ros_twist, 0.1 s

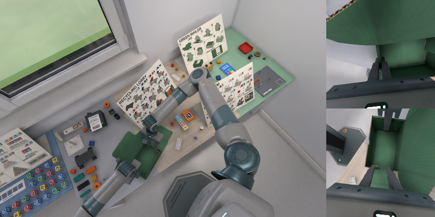R 475 -170 86, -6 27 -96, 100 3 -6, 43. L 469 23 43, 0 0 -100, 3 -100 0, 9. Base. Camera 211 -48 1197, 29 -31 -91, -84 -54 -8

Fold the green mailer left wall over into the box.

right_twist: {linear: {x: 0.000, y: 0.000, z: 0.000}, angular: {x: 0.00, y: 0.00, z: 0.00}}
right_gripper: {position: 0.044}
left_twist: {linear: {x: 0.000, y: -0.002, z: -0.021}, angular: {x: 0.00, y: 0.00, z: 0.00}}
left_gripper: {position: 0.008}
cmd_vel: {linear: {x: 0.000, y: 0.000}, angular: {z: 0.00}}
